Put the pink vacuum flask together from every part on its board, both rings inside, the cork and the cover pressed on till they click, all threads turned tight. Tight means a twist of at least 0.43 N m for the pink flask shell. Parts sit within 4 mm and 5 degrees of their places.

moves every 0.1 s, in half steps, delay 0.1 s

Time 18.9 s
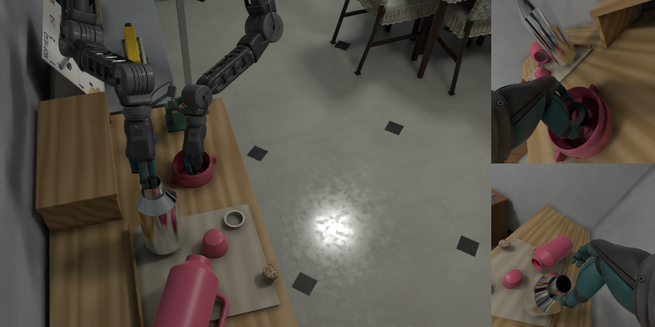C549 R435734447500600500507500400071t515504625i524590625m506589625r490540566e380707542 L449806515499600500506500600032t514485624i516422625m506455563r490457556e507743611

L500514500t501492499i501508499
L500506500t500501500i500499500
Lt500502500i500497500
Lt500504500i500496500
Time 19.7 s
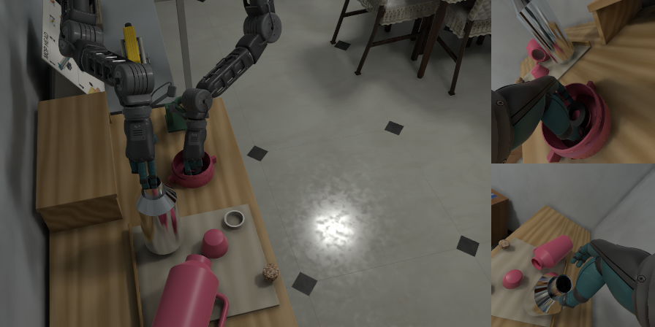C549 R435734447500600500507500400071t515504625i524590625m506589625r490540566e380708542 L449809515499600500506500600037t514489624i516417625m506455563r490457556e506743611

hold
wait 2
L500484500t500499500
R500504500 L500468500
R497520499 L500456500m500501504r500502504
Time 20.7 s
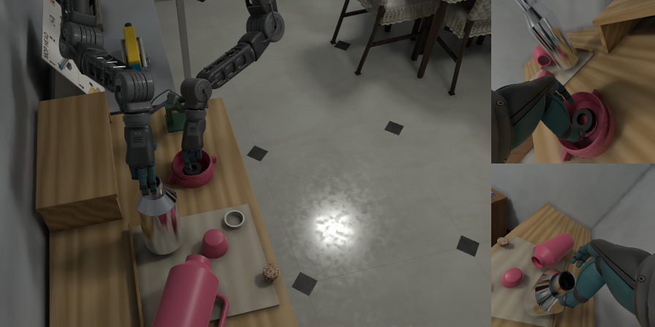C549 R434741447500600500506500400071t515504625i524590625m506589625r490540566e379710543 L449797515499600500506500600039t515490624i516417625m506455568r490458560e509742611

R500536500 L500468500m500501504r500501504e509492492
R500522500 L500484500
Lm500500501
Lm500500501
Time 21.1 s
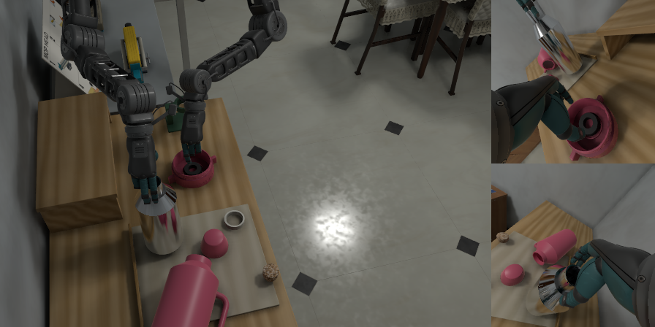C549 R434749447501600500507500400071t515504625i524590625m506589625r490540566e379712544 L450790515499600500506500600038t515490624i515417625m506456573r490459565e511741610

Rt500505500i500494500m500494500
Rt500511500i500488500m500488500
Rt500511500i500488500m500488500
Rt500510500i500488500m500488500
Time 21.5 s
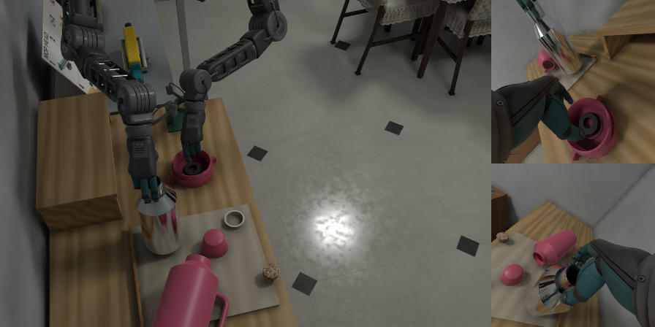C549 R434749447501600500507500400052t515512625i524580625m506580625r490540566e379712544 L450790515499600500506500600038t515490624i515417625m506456574r490459566e511741610

Rt500510500i500488500m500488500
Rt500509500i500493500m500495500
Rt500499500i500499500m500499500
R498502501t501509498i499497499m500496498r500500499
Rt502519496i499491498m500490497r500500497
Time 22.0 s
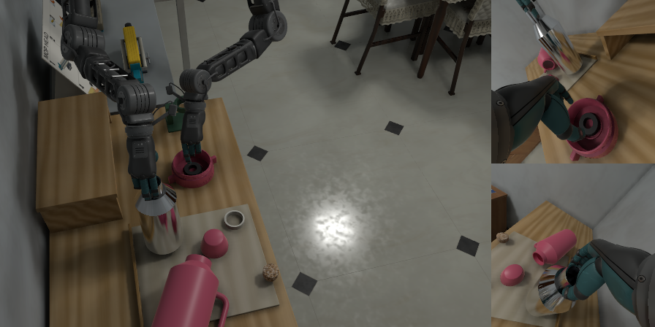C549 R434749447501600500507500400042t515516625i524573626m506574626r490540566e379712544 L450790515499600500506500600038t515490624i515417625m506456574r490459566e511741610

Rt502526494i498488497m500487496
R500498500m500488496r500500497
R500486500t502526493i498485496m500485495r500500497
R500472500
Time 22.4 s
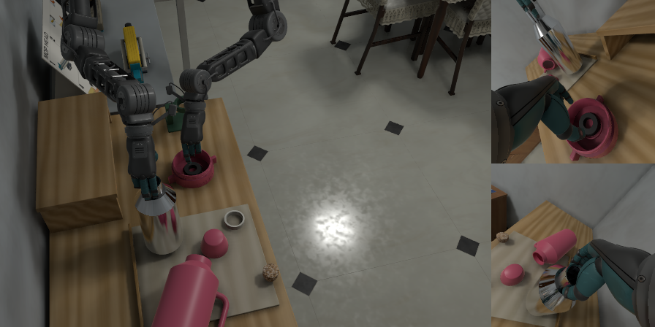C549 R433748448500600500506500400039t515518624i523572625m506572625r490540562e379713544 L450790515499600500506500600038t515490624i515417625m506456574r490459566e511741610

R501456497i499486497r500500497
R501448497r500501497
R502454499
R502466499r500501497
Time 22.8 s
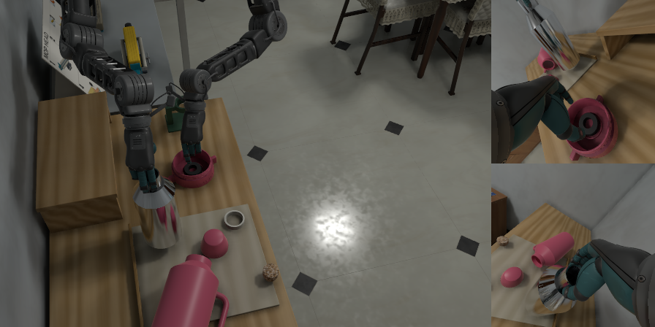C549 R434739447501600500506500400039t516518624i524571625m506572625r490541559e379710543 L450790515499600500506500600038t515490624i515417625m506456574r490459566e511741610

R502482499
hold
Rr500501499
hold
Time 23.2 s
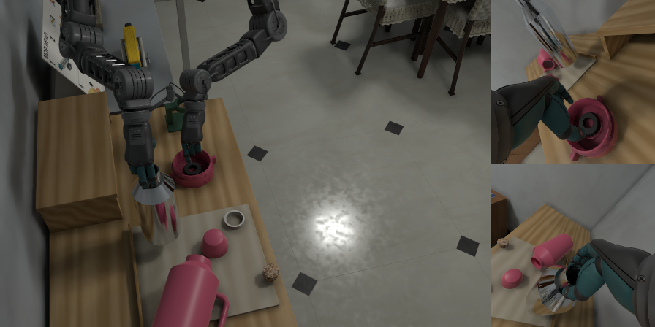C549 R434738447501600500506500400039t516518624i524571625m507572625r490542557e379709543 L450790515499600500506500600038t515490624i515417625m506456574r490459566e511741610

hold
hold
R499496498 L499498498
R501496497 L498498497
